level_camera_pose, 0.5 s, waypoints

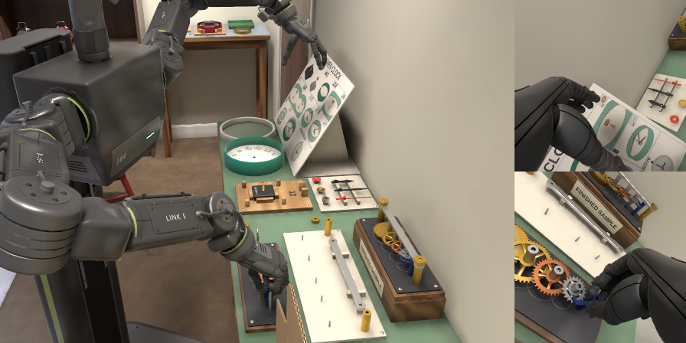R 16 634 701, 0 100 0, 100 0 10, 4, tips 13 31 104, 20 48 105, 5 47 105, -8 34 51, -18 34 47. L 118 381 1277, 0 100 0, -95 0 32, 81, tips 13 10 103, 18 -89 104, 3 -90 105, -11 -90 102, -24 -88 86. Base. Camera 694, 0 48 88, 100 0 0
R504658425500600500600500510004t500500500i500500500m500500500r500500500l500500500 L529595569500600500405500532081t500500500i500500500m500500500r500500500l500500500 B500500500

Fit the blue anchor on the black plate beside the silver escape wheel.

R504658425500600500599500516000t499503499i500499499m500498499l501500500
